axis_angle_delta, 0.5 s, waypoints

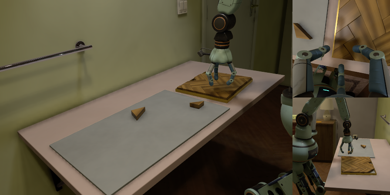R 339 126 85, 4 3 -100, 12 -99 -2, 66, tips 0 -41 146, 35 21 146, -36 21 146. Base. Camera -490 783 478, 86 -32 -40, -38 -92 -9

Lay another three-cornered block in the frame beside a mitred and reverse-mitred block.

position: -3.8 12.6 -2.7; rotation: -0.26 0.36 0.90 6.0; gripper: 6.7; thumb: 0.0 0.0 0.0; index: 0.0 0.0 0.0; middle: 0.0 0.0 0.0
